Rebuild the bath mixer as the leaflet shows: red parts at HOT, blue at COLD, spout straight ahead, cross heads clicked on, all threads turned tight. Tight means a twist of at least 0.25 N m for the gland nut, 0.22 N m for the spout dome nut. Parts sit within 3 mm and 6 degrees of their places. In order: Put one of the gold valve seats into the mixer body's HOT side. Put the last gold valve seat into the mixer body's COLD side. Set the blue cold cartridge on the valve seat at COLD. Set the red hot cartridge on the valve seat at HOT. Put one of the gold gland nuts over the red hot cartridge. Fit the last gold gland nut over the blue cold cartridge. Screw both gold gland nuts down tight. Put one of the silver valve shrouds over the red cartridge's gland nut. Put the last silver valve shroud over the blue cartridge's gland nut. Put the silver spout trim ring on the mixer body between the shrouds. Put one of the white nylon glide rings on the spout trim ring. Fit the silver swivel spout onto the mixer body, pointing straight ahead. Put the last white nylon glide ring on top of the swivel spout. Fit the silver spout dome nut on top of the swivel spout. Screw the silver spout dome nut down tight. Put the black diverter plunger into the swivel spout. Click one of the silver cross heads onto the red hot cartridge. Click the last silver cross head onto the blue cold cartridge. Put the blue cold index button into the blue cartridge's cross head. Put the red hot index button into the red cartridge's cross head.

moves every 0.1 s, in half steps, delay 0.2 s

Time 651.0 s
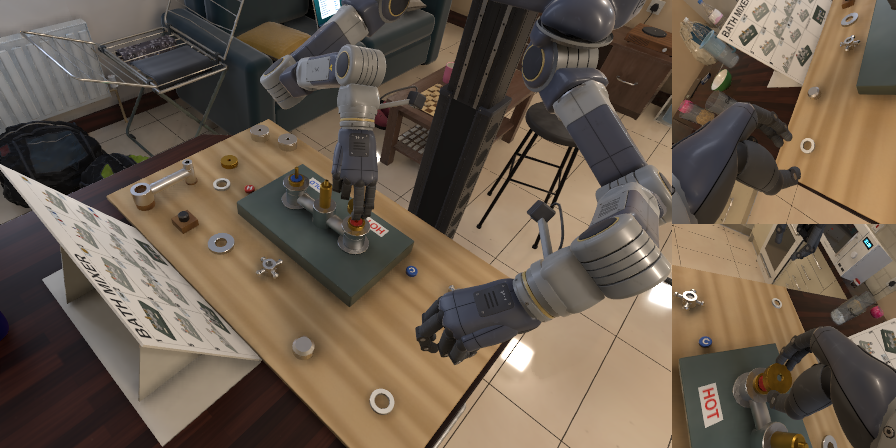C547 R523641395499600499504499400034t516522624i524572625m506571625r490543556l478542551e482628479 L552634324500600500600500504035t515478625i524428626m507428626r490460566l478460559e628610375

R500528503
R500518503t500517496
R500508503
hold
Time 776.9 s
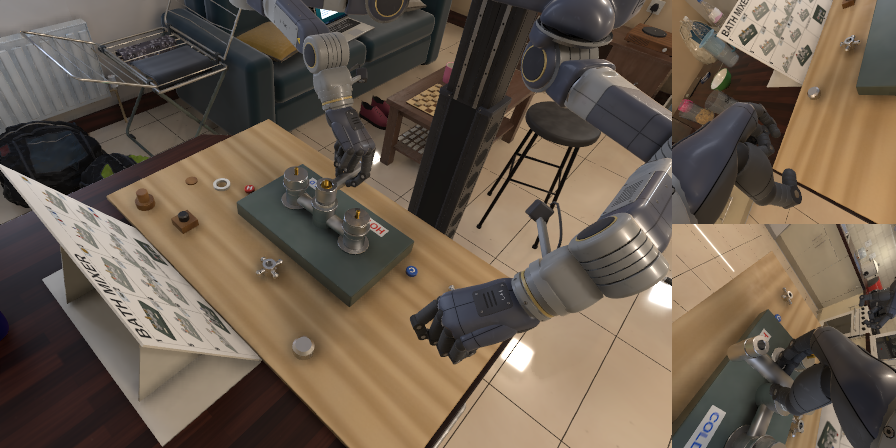C547 R517645420480596482576503435017t516531624i523564625m507563625r490543556l478542551e460585506 L552634325500600500600500505029t516483607i516423607m506457574r490460566l479461559e636591374

R503500503
hold
hold
R501500504t501526489i499486495m498488495
Rt500509498i500495499m499496499
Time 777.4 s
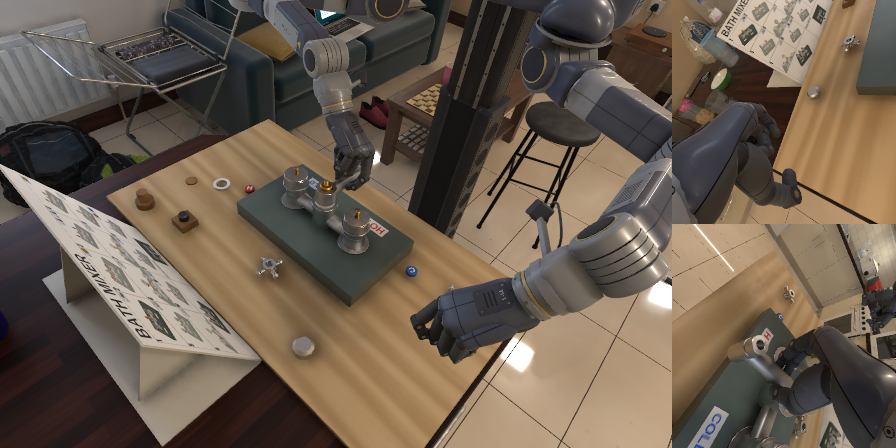C547 R517647420480596482576503435017t516531624i523564625m507563625r490543556l478542551e460586506 L552634325500600500600500505029t516483607i516423607m506457574r490460566l479461559e636591374

Rt500499500i500501500m501501500
Rt500498500i499502500m501502500
Rt500498500i499504500m501504500
Rt500497500i500504500m500504500
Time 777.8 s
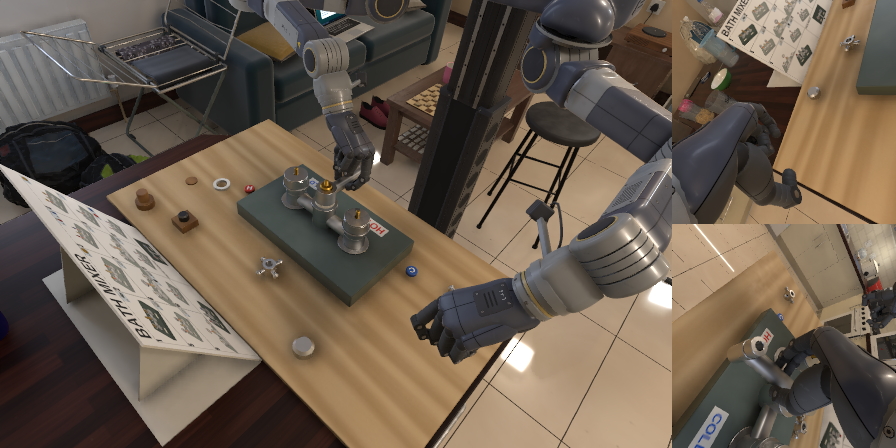C547 R517647420481596482576503435021t516529624i524565626m507564625r490543556l478542551e460586506 L552634325500600500600500505029t516483607i516423607m506457574r490460566l479461559e636591374

Rt500493500i500506500m500507500r500498504l500500503
Rt500494500i501504500r500499504l500499503
Rt500496500r500498507l501498506
Rl500499503
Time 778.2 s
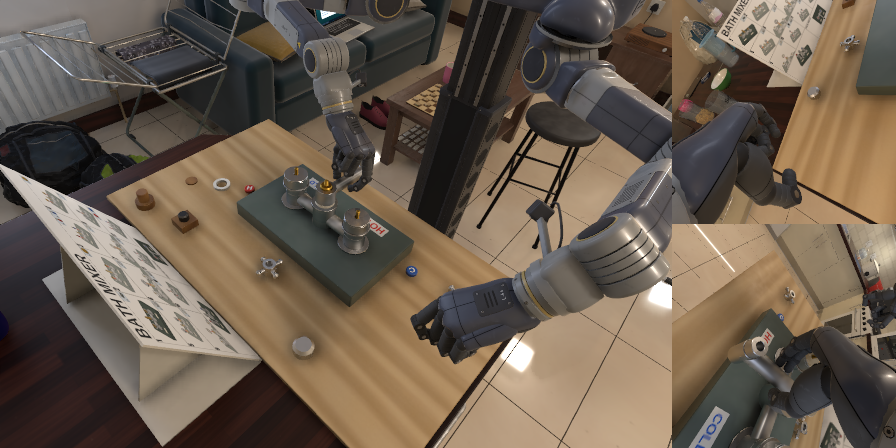C547 R517647420481596482576503435031t516524624i523570625m507570625r490542558l478541552e460586506 L552634325500600500600500505029t516483607i516423607m506457574r490460566l479461559e636591374

R500496503m499500500r500500503l500500503
R500486503r500500502l500500502
R500472503r500500502
R503466503
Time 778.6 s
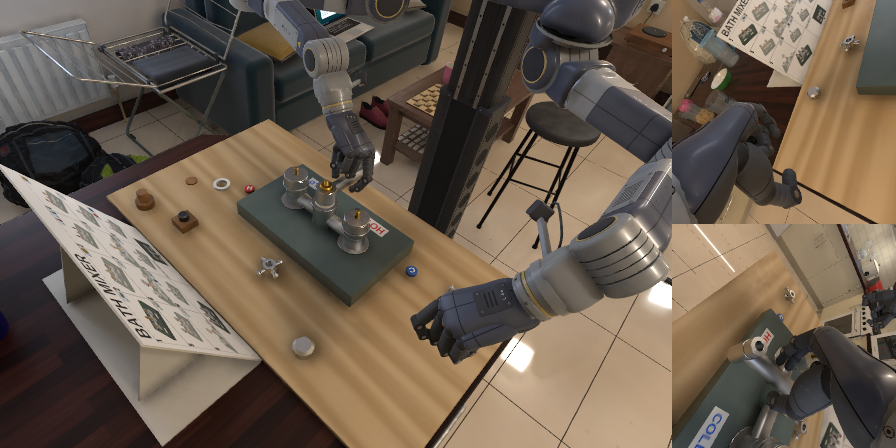C547 R517647420481596482576503435035t515521624i524572625m506572625r490541563l478540557e460586506 L552635325500600500600500505029t516483607i516423607m506457574r490460566l479461559e636591374

R503466503r500500502l500500501
R500478503
hold
R500500503l501499501
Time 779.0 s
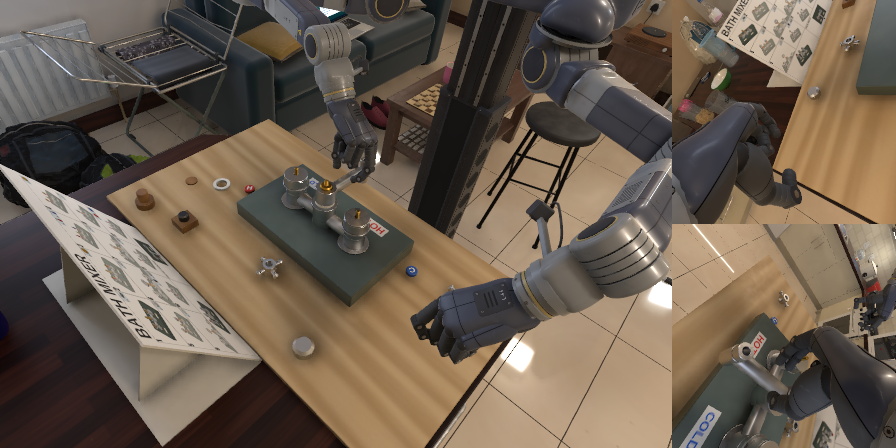C547 R518640420481596482576503435036t515521624i524572625m506572625r490541566l478540559e460583506 L552634325500600500600500505029t516483607i516423607m506457574r490460566l479461559e636591374

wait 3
Ri500502500m500499500
Rt499493502i498510502m500491496
Rt499481502i496522502m499479480
Rt500472499i494527499m500474461
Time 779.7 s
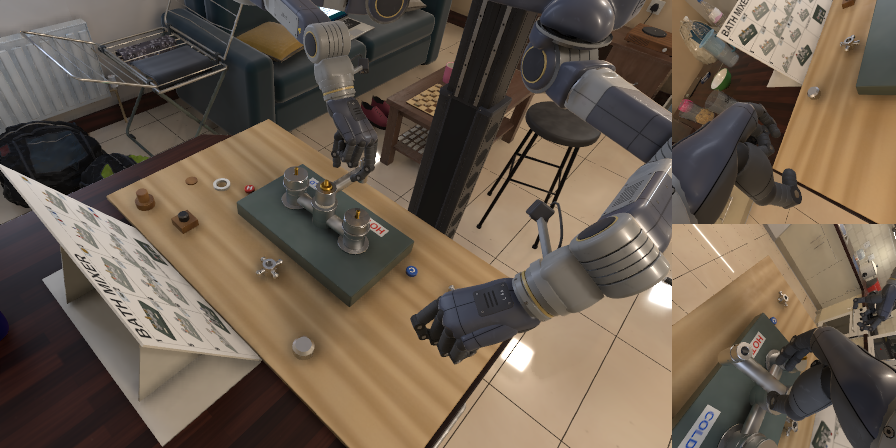C547 R517640420481596482576503435036t515521624i524573626m506571625r490541566l479539560e460583506 L552634325500600500600500505029t516483607i516423607m506457574r490460566l479461559e636591374

Rt500474497i494523496m501482457
Ri495512496
Rt500493498m500498491
Rm500500496
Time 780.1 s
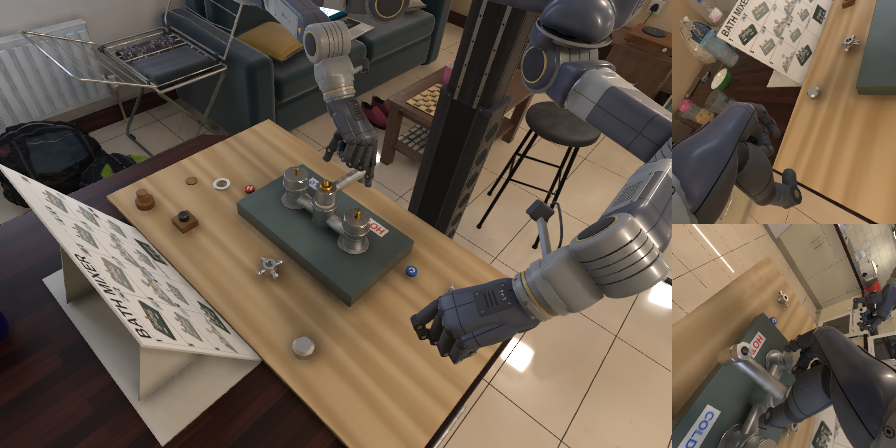C547 R517640420481596482576503435067t515491624i517603625m506544581r490541566l479539560e460583506 L552634325500600500600500505029t516483607i516423607m506457574r490460566l479461559e636591374

hold
Rm500501498
hold
R500488503t500514502i500485502
R500468503t500517500i500482497e501480501
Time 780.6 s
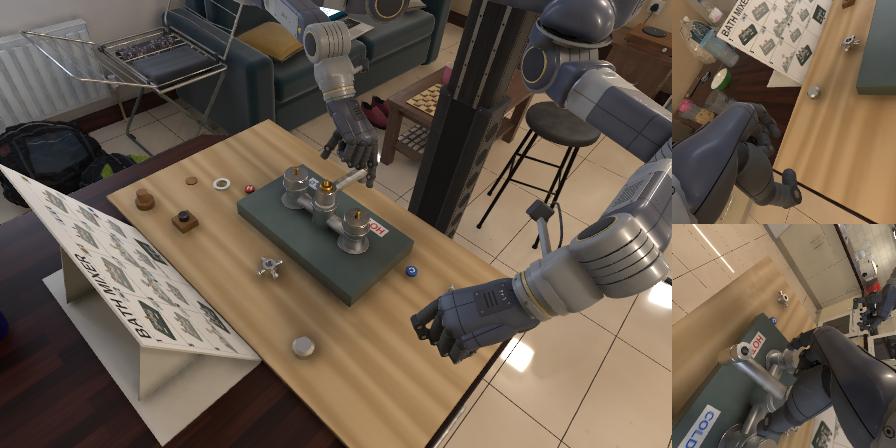C547 R517640420481596482576503435071t515488623i515605624m506543574r490541566l479539560e460583506 L552634325500600500600500505029t516483607i516423607m506457574r490460566l479461559e636591374

R496444504500508497500t500516496i500484494e502466509
R488424505500520494500t500511490i500487484e505460514
R464440514502532493500t501511484i501489486e501470537
R426488526502540490500t501510487i500497493e496496568
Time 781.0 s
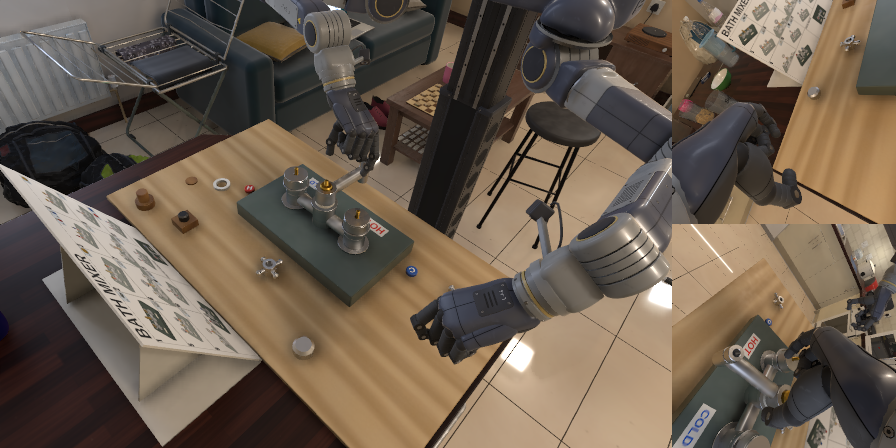C547 R517633420481597482575503434046t515504623i515587621m506544575r490541566l479539560e460579507 L552634325500600500600500505029t516483607i516423607m506457574r490460566l479461559e636591374

R402528532502540487500i501498497e496520582
R396546534502538490500t499501500i500499499r500500499
R398550533502536490500t501509499i502489496m500500497r500500497l500501498
R399552531500534492500t500504499i500498499m500500499r500500499l500500499e507536561
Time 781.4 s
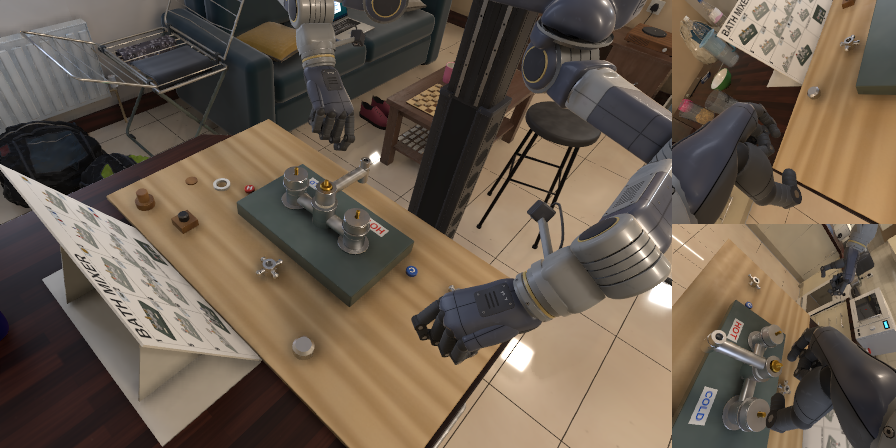C547 R503629424484598488554499416029t516517607i516578609m506544575r490541566l479539560e460577521 L552635325500600500600500505029t516483607i516423607m506457574r490460566l479461559e636591374

R401552530502534493500t501509496i501495498m500500498r500500498l500500498e509530551
R401552530502534493500t500496499i499505501m500500502r500500501l500500501e509530543
R401552533502534493500e509534537
R399552534502534493500t500494501r500500502e510532529
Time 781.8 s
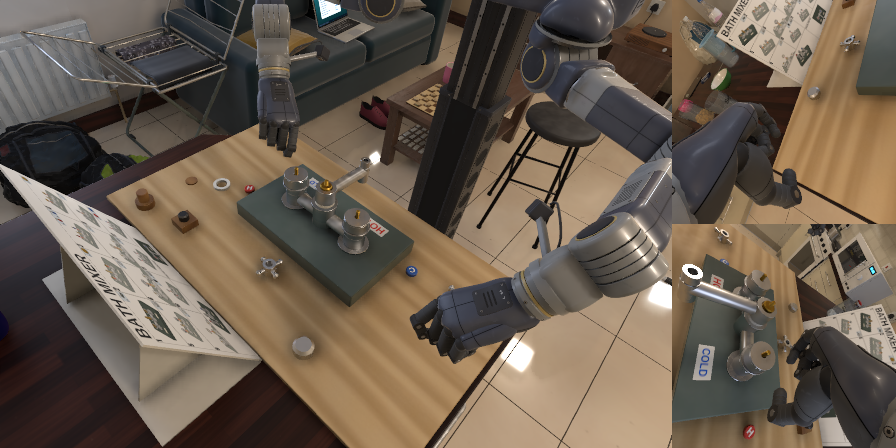C547 R481640431489599493530497405020t516523606i517572606m506544573r490541565l479539558e462584535 L552634325500600500600500505029t516483607i516423607m506457574r490460566l479461559e636591374

R399554531500534492500e509530525
R402556529502538490500
R419562527503536492500
R445572520500530494500
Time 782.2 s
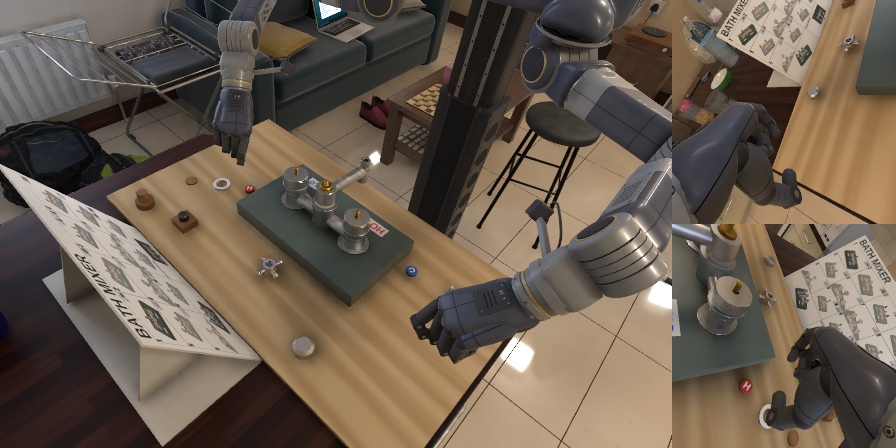C547 R459652438494600497504497400026t516518606i516576607m506544575r490540566l479539559e464591543 L552635325500600500600500505029t516483607i516423607m506457574r490460566l479461559e636591374

R471568510500522497500e500530492
R490552504501512499500e499520490
R501532501500506500500e499514490
hold
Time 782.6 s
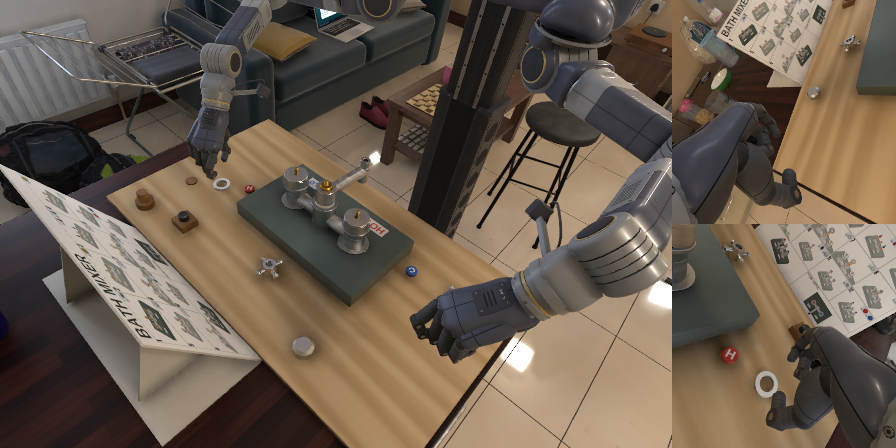C547 R446667443500600499481499402027t516518606i516576607m506544575r490540566l479539559e465599544 L552634325500600500600500505029t516483607i516423607m506457574r490460566l479461559e636591374

R501500501
hold
hold
hold
R503518503
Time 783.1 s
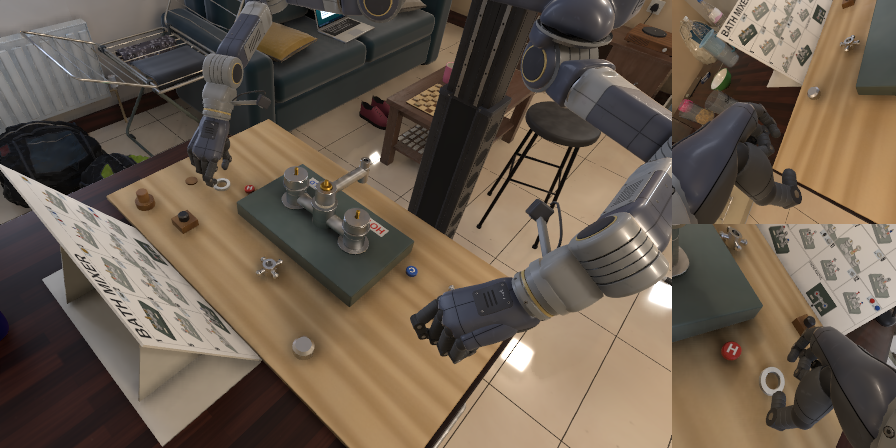C547 R446672443500600499478499402027t516518606i516576607m506544575r490540566l479539559e465601543 L552634325500600500600500505029t516483607i516423607m506457574r490460566l479461559e636591374

R503538503501500499500
R503538503
R503526503
R503514503
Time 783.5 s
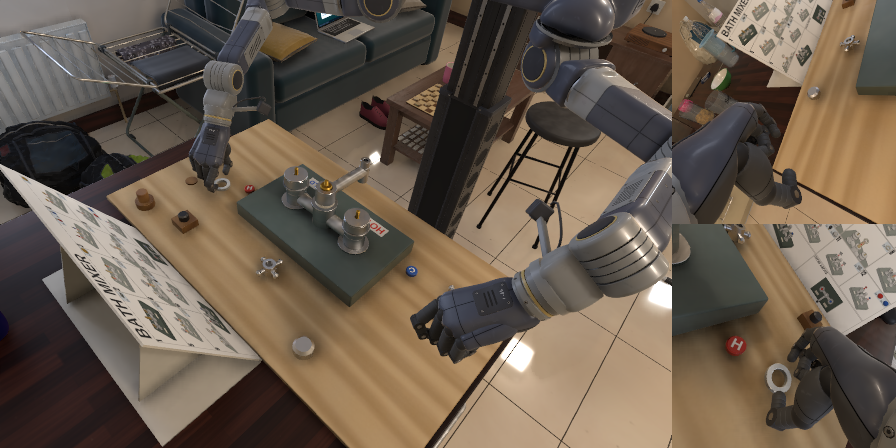C547 R446677443500600499478500402027t516518606i516576607m506544575r490540566l479539559e465603542 L552634325500600500600500505029t516483607i516423607m506457574r490460566l479461559e636591374

hold
hold
Ri500500501
Rt500503500i500496501
Rt500504500
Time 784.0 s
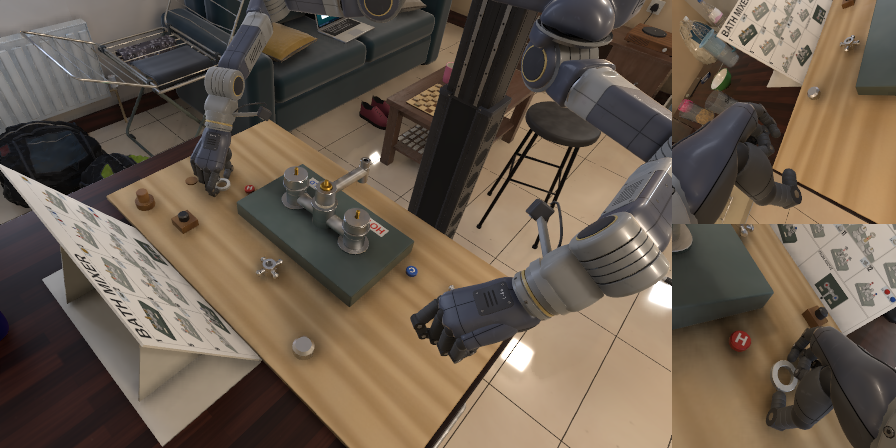C547 R446679443500600499478500402027t516518606i516576607m506544575r490540566l479539559e466605542 L552634325500600500600500505029t516483607i516423607m506457574r490460566l479461559e636591374

Ri501495500
Ri500498500
Rt501500500m500500499r500500499
Rt500502499i500496499m500500497r500500497l500500498
Rt500503499l501500497
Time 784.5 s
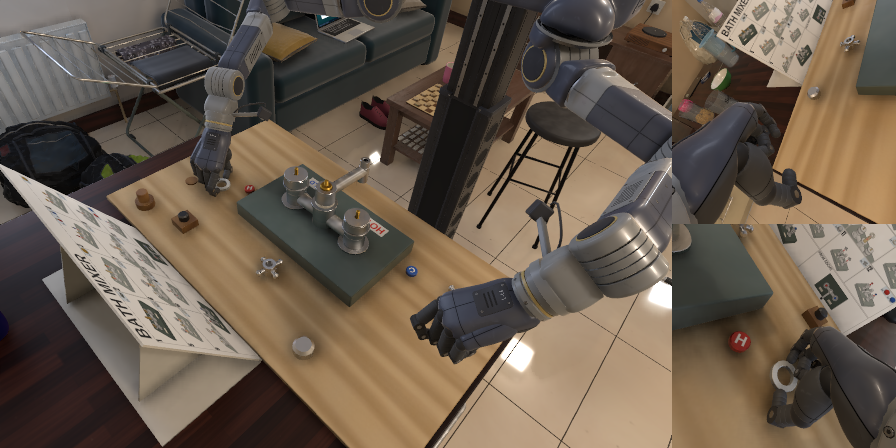C547 R446679443500600499478499402022t516521606i517573607m506544575r490540566l479539559e466605542 L552634325500600500600500505029t516483607i516423607m506457574r490460566l479461559e636591374

R501494501t500505499i501495499m500500497r500500497
R501486501m500500497r500500497l501501498
R501476501i501495499m500500497r500500497l500500498e496484498
R500466503t500503500i500497500m500500497r500500497l500500498e494474500
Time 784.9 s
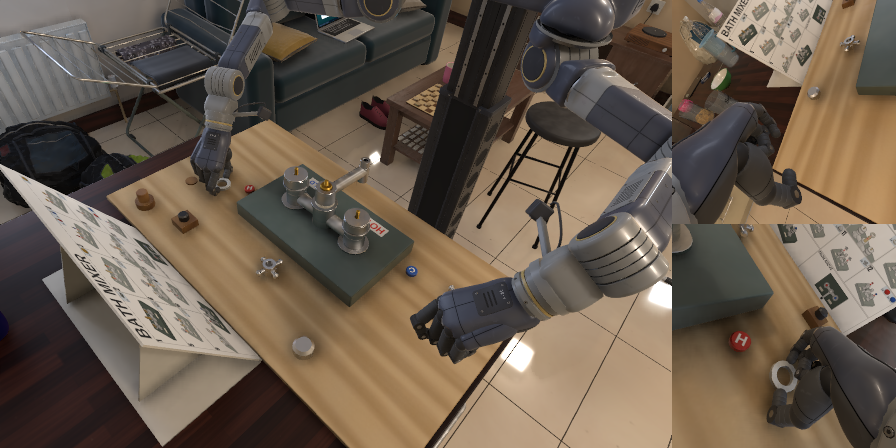C547 R446679443500600500478500402022t516521606i517572607m506544571r490540563l479539557e466605542 L552634325500600500600500505029t516483607i516423607m506457574r490460566l479461559e636591374

R501444501500496500500t500502500i500498500m500500497l500500498
R506418500500492500500r500501499l500501499
R517402492500488500500e496454504
R536400484500484500500m500500501e492446491
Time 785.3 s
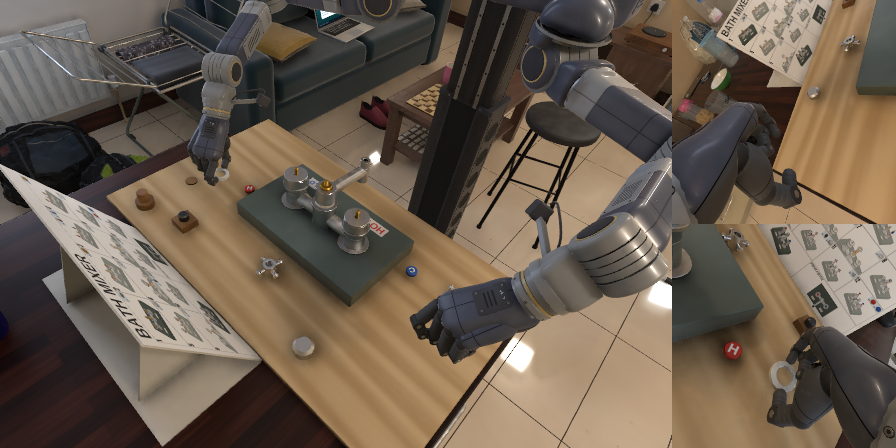C547 R446669443500600500480500402022t516521607i517572608m506544567r490540560l479540554e465600543 L552634325500600500600500505029t516483607i516423607m506457574r490460566l479461559e636591374

R567420467500482500500
R590444454500482500500t501503499i501496499m501500500
R601458447500482500500i500497499m500500499e484472447
R605464446500482500500t500502499e485470438
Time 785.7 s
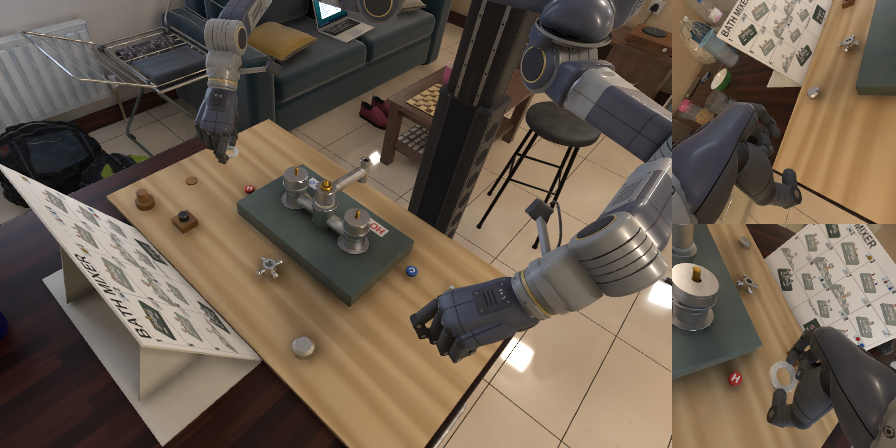C547 R456650437500600499492499400022t516521607i517572608m506544568r490541560l479541554e464590542 L552634325500600500600500505029t516483607i516423607m506457574r490460566l479461559e636591374

R606466448499484499500m500500501e488470433
R606468448499484499500l500500501e491476424
R605466446499482499500r499500501e494478419
R603468447499484499500e500476414
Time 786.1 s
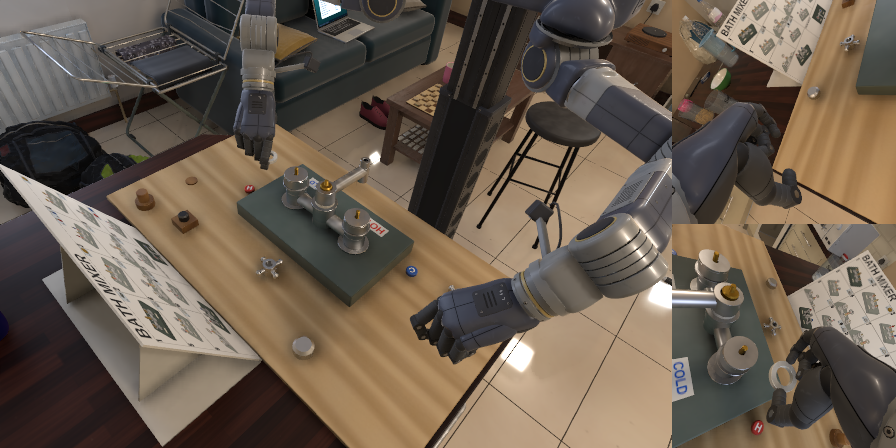C547 R479642425500600499505499400022t517521607i517572608m506544567r490541560l479541554e461583529 L552635325500600500600500505029t516483607i516423607m506457574r490460566l479461559e636591374

R597470453500484500500
R586476458500484500500
R558492472499488499500
R532508488
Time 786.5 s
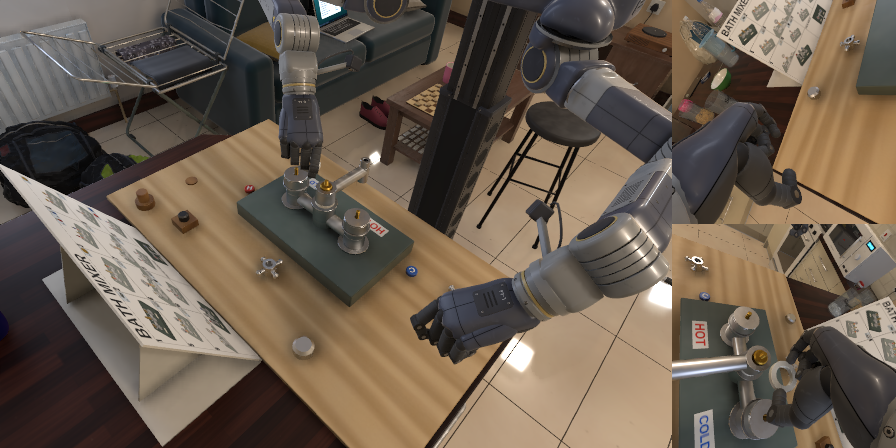C547 R501636413500600500518500402022t517521607i517572608m507544568r490541561l478541555e460578511 L552635325500600500600500505029t516483607i516423607m506457574r490460566l479461559e636591374

R511510498
R503502503
R500498503
hold
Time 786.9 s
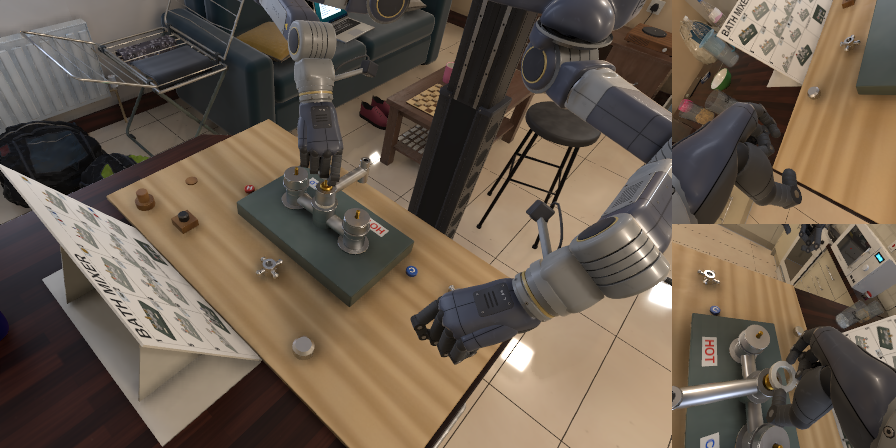C547 R507636409501600499521499402022t517521607i517572608m507544568r490541561l478541555e461578503 L552634325500600500600500505029t516483607i516423607m506457574r490460566l479461559e636591374

R500500503
R499504501500498500500
R497510500501498499500e500504494
R499516501
R500518503
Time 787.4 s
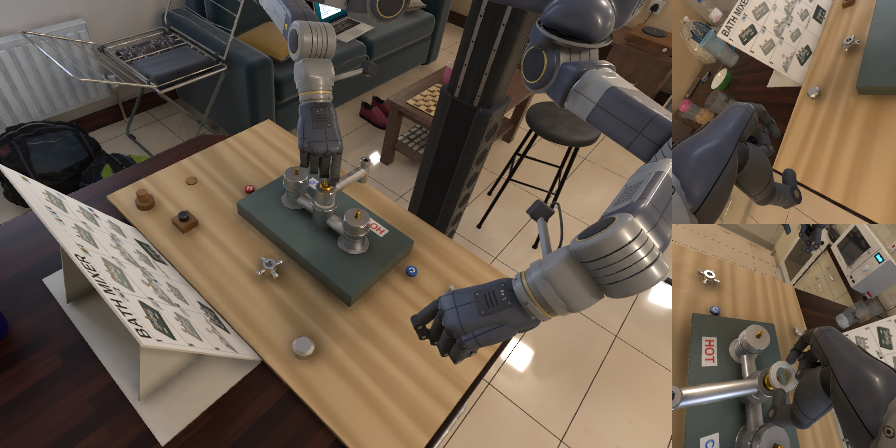C547 R507637409501600499522499402022t517521607i517572608m507544568r490541561l478541555e461579503 L552634325500600500600500505029t516483607i516423607m506457574r490460566l479461559e636591374

R501520504
R500522503
R500522503
R500518503
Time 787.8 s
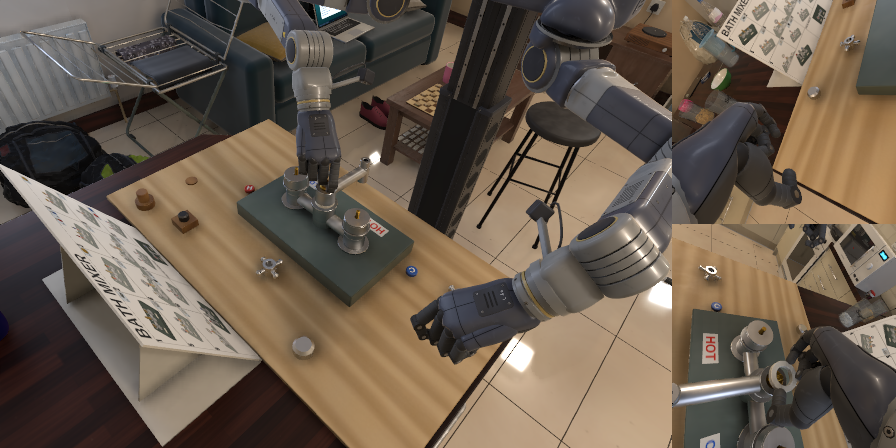C547 R507641409502600500522500402022t517521607i517572608m507544568r490541561l478541555e461580503 L552635325500600500600500505029t516483607i516423607m506457574r490460566l479461559e636591374

R501510504
hold
hold
hold
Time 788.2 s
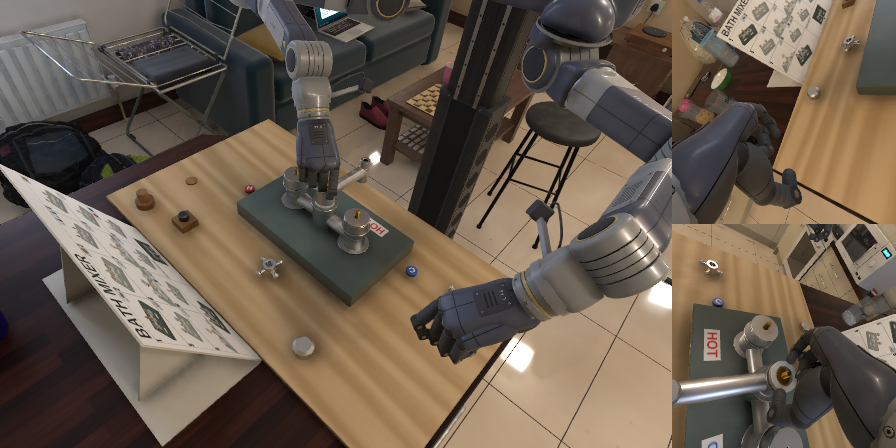C547 R507645409502600500522500402022t517521607i517572608m507544568r490541561l478541555e461583502 L552635325500600500600500505029t516483607i516423607m506457574r490460566l479461559e636591374

hold
hold
Rt500501500i500499500
Rt499500500i500499500
Rt500498500i500501500
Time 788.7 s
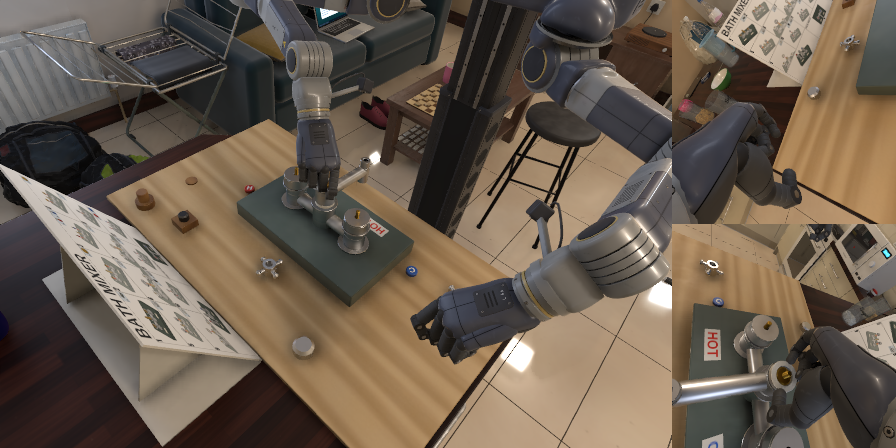C547 R507645409502600500522500402022t517521607i517572608m507544568r490541561l478541555e461583502 L552634325500600500600500505029t516483607i516423607m506457574r490460566l479461559e636591374

Rt499497500i500503500
Rt499496500i499504500
Rt500497500
Ri499502500m500500503r500500502l500500502
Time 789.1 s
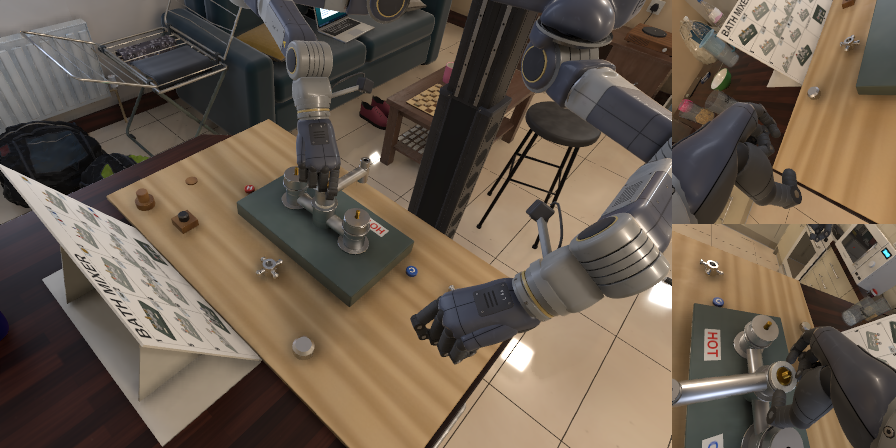C547 R507645409502600500522500402024t516519607i516574608m507544568r490541561l478541555e461583502 L552634325500600500600500505029t516483607i516423607m506457574r490460566l479461559e636591374

Ri500501499m500500504r500499503l501498503
R501492501m500500505r500499503
R501482501r500499503l501499503
R500474503e501482501
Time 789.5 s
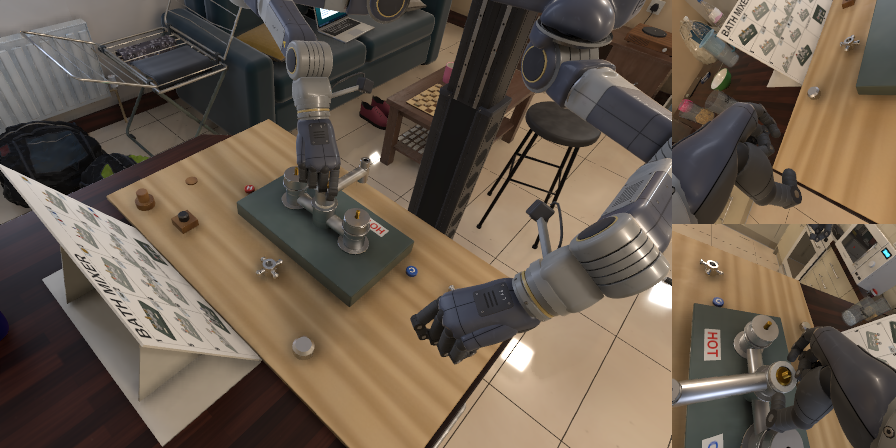C547 R507645409502600500522500402029t516516607i516577608m507544570r490541562l478540557e461583502 L552634325500600500600500505029t516483607i516423607m506457574r490460566l479461559e636591374

R500470503m500500501r500500502
R500476503
R500488503
hold
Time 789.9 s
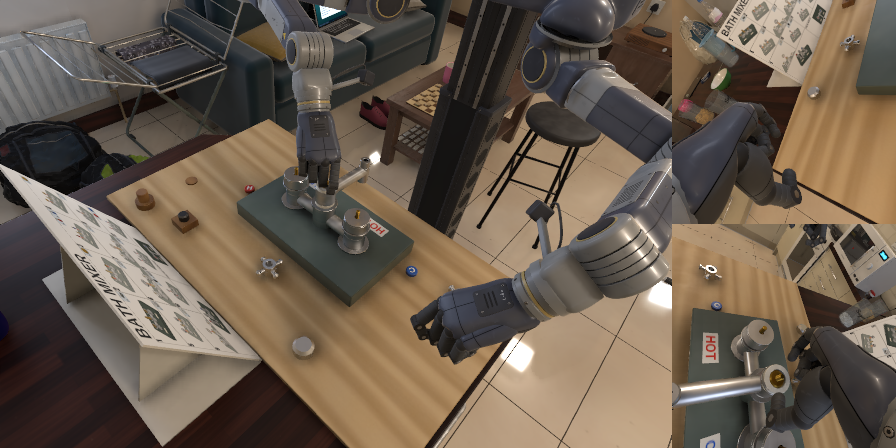C547 R507640409501600500522500402029t516516607i516577607m507544574r490540565l479539559e461580503 L552635325500600500600500505029t516483607i516423607m506457574r490460566l479461559e636591374

hold
Li500499501
Lt501502504i500496506m500500504
Lt504509512i501488514m499495522
Lt500518516i504479516m499472544
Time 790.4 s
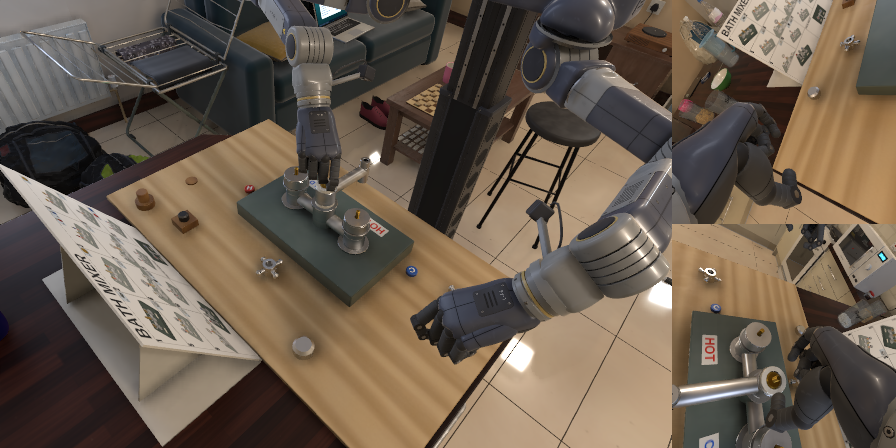C547 R507639409502600500522500402029t516516607i516577607m507544574r490540566l479539560e461579503 L552634325500600500600500505029t516484607i516422608m506457574r490460566l479461559e636591374

Lt497524512i506479510m500448544
Lt498518505i506486503m501445527
Lt499511500i504495500m502463507
Lt500504499i502498500m501483500
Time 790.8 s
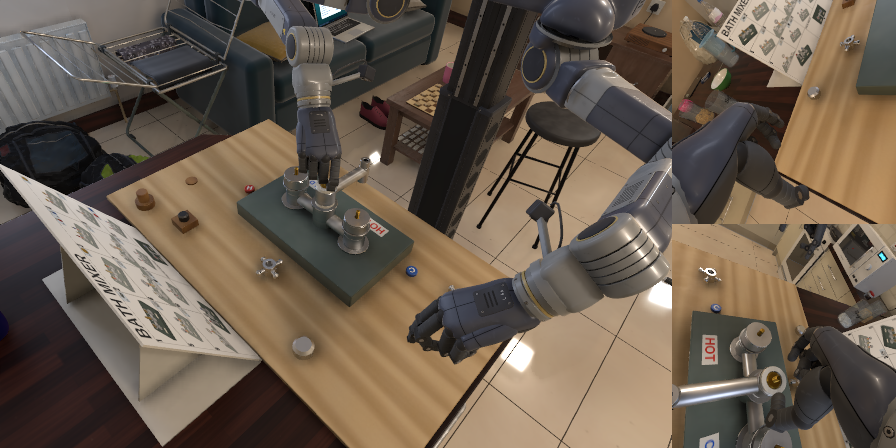C547 R507639409502600500522500402029t516516607i516577607m507544574r490540566l479539560e461579503 L552635325500600500600500505082t516506624i521398625m505420623r490460566l479461559e636591374

hold
R498498504 L497500505t499495501i501504501m500504500
R481498512500502500500 L481508509500492500500t500489502i500512501m500512500
R461496519 L461522513500482500500t500486501
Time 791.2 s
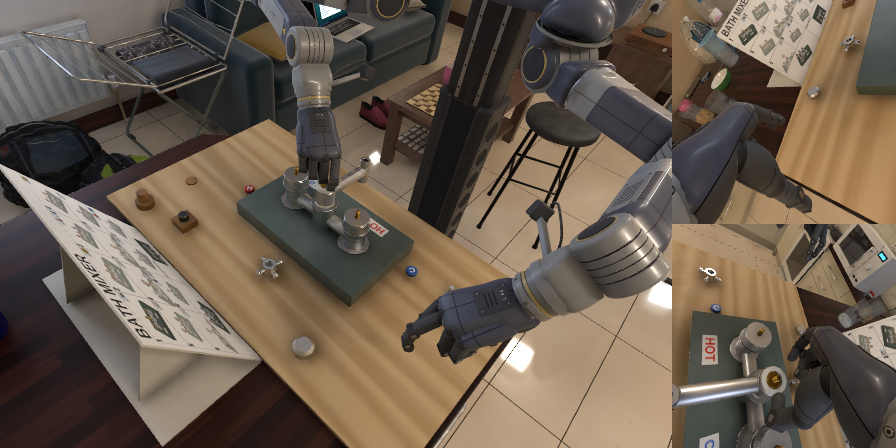C547 R507639409502600500522500402029t516516607i516577607m507544574r490540566l479539560e461579503 L552635325500600500600500505096t515512623i523396625m507394626r490460566l479461559e636591374

R436496531500504500500e492510551 L437538522499472501500t500488500m500511500
R414496539500506500500e492512566 L416548530499464501500t500490500i500507499m500512500
R400494544499506501500e496512571 L403556533499458501500t500489500i501509500m500512500
R394494547499506501500e499518571 L399560534499454501500t500489500i501510500m500512500
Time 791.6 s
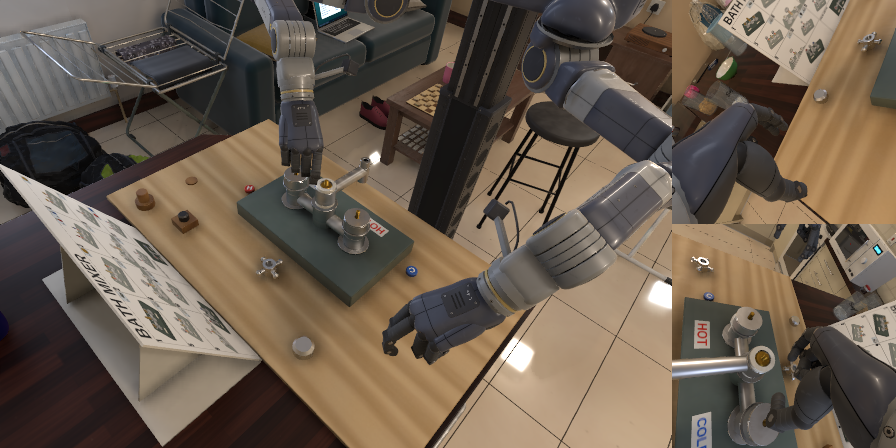C547 R496638414501600500520500402029t516516607i516577607m507544574r490540566l479539560e460580510 L542641328500600500598500521073t515496625i523408626m506408626r490460566l479461559e634592373

R393494548500506500500e502522562 L398560533499454501500i500509500m500505500
R394494547500506500500e504522550 L399560531499454501500t500498500i500504500m500504500
R394496547501506501500e505524541 L405556529497458503500t500502500i500500499m500501500
R394496547501506501500e505520533 L415548528497462503500t500493499i500503499m500506499r500500499
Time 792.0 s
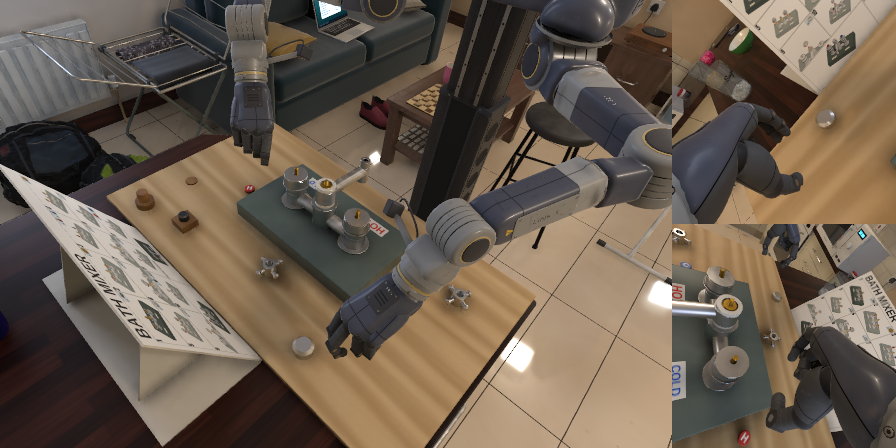C547 R473637424501600499515499401029t516516607i516577607m507544574r490540566l479539560e460584526 L520655335500600500585500552050t515485625i524420626m506421626r490460566l479461559e620589370

R394494547500506500500e504518526 L437538522499470501500t500498500i500502500m500501500r499500500
R396492545500506500500e505514517 L460526515499480501500t500492499i499505500m500504499r500500499
R396492545501506501500e502510509 L483510505499490501500t500502500i500501500m500498500r500500501
R399494543500506503500e500508500
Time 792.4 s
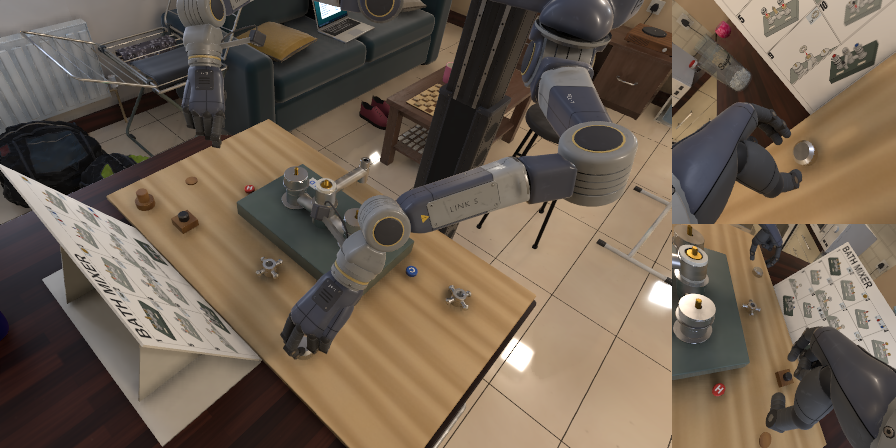C547 R449636434501600499510499401029t516516607i516577607m507544574r490540566l479539560e462589535 L503665340499600499570502572044t515482624i524423625m506424625r490460566l478461559e599590371

R407494540500506503500e498508491 Li500498500
R417494537501506501500e496504487 L503498500e499506501
R438496529e496500487 Le499510501
R459498518e498502486
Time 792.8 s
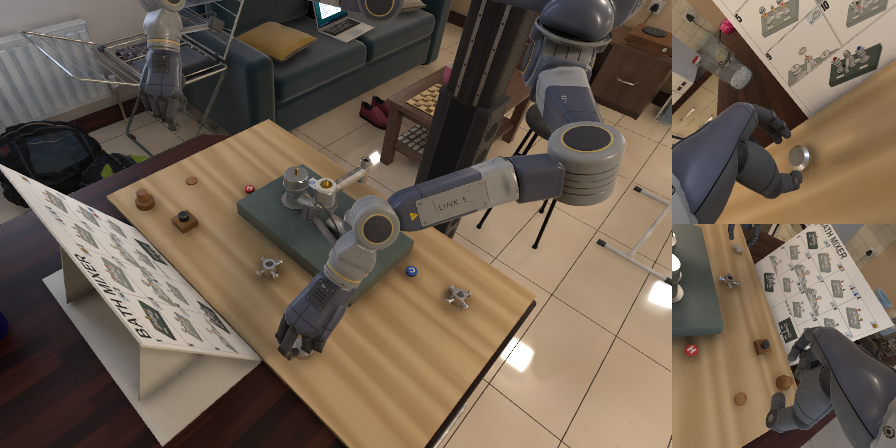C547 R427635443501600499506499400029t516516607i516577607m507544574r490540566l479539560e462591536 L501665340498600498568502574046t515483624i524423625m506423625r490460566l479461559e596591372

R483496508e498498489
hold
hold
R503498500500502500500
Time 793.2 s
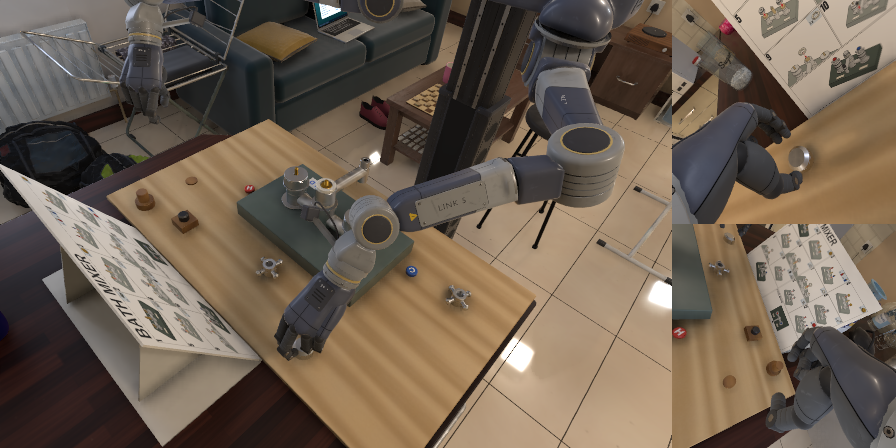C547 R419635447500600500505500400029t516516607i516577607m507544574r490540566l479539560e461591534 L501665340498600498568502573046t515484624i523423625m506423625r490460566l479461559e596592372

hold
hold
hold
hold
R506498500
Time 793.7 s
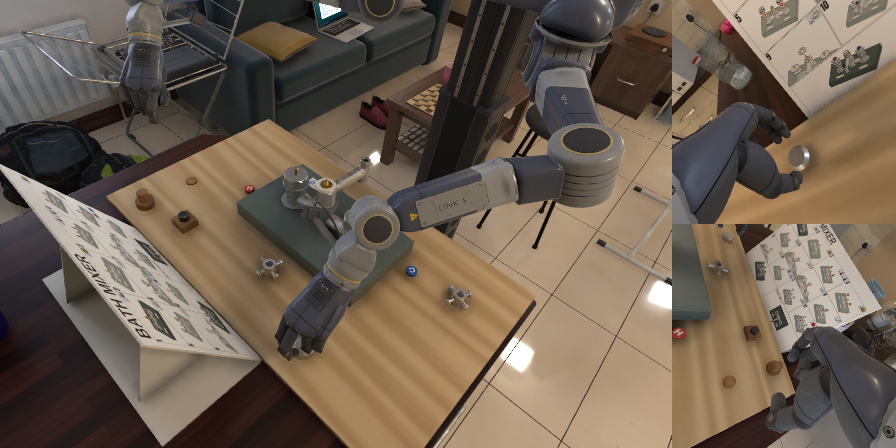C547 R419635447501600500504500400029t516516607i516577607m507544574r490540566l479539560e461590534 L501666340498600498568502573046t515484624i523423625m506423625r490460566l479461559e596592372

L504500499
hold
R503498500
L503498503
hold
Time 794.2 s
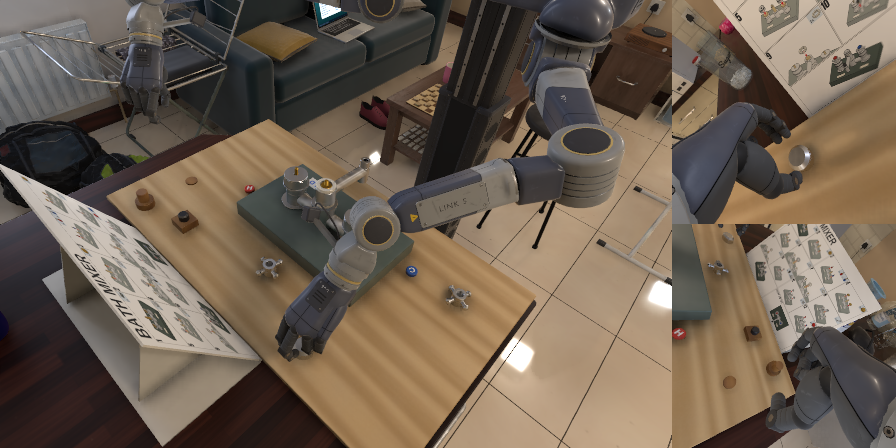C547 R419635447500600500504500400029t516516607i516577607m507544574r490540566l479539560e461590534 L502666340499600498568502573046t515484624i523423625m506423625r490460566l479461559e596592372

L501508501500498500500
L501528501
L503538503
R503498500 L501534501
L501522501
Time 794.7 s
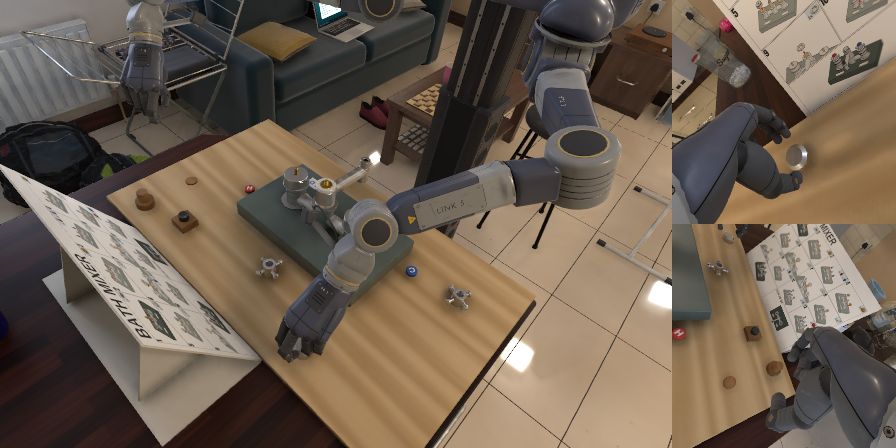C547 R419635447500600500504500400029t516516607i516577607m507544574r490540566l479539560e461590534 L501669340499600499567502574046t515484624i523423625m506423625r490460566l479461559e595594372

L503508500500500500500
hold
L503498503
hold
